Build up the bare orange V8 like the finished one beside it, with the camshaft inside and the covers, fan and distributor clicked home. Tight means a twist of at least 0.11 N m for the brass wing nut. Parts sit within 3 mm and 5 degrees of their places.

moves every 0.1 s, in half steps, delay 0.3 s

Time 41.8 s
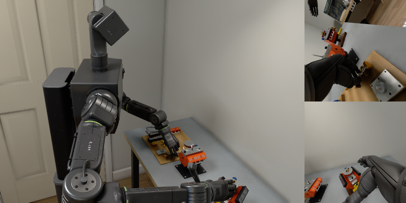C527 R553665429499558581600499502081t512479597i517601598m503601598r489601596l477596579e458628379 L530725547529595513461499592005t513470604i520451605m505452605r492466554l482467549e451676607

L497454501r500500498l500500498
L497468501t500499500r500500498l500500498
L499484502t499502502i500502501m500503501r500500504l500500503
L499494502l500500504
Lt499501502i500503501m500503501
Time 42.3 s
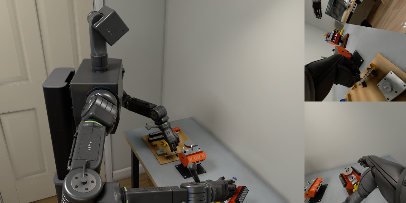C527 R553665429499558581600499502081t512479597i517601598m503601598r489601596l477596579e458628379 L530718547529595513461499592000t514464602i520454604m505455604r492467551l483467546e452674609

Lt500498501i500504500
Lt500503500i500497500m500494500
L499498502498500499500t500509500i500489500m500488500
Lt500512500i500487500m500487500
Lt500509500
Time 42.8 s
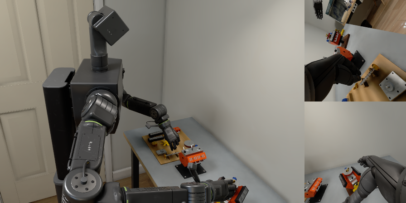C527 R553665429499558581600499502081t512479597i517601598m503601598r489601596l477596579e458628379 L530717547529595513461499592000t513466605i520457606m505457606r492467556l482467550e452674609

L499500502
hold
hold
hold
L497514501499500502500
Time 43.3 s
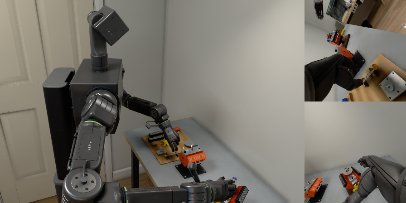C527 R553665429499558581600499502081t512479597i517601598m503601598r489601596l477596579e458628379 L530717547529595513461500592021t513477604i520444606m505444605r492467556l482467550e452674609

L497532501e493510486
L497544501e492512483
L497544501t500499500i500502500m500501500
L497530501i500501500
L497516501t500497500i500503500m500503500
L497506501t500497499i500503499m500502499
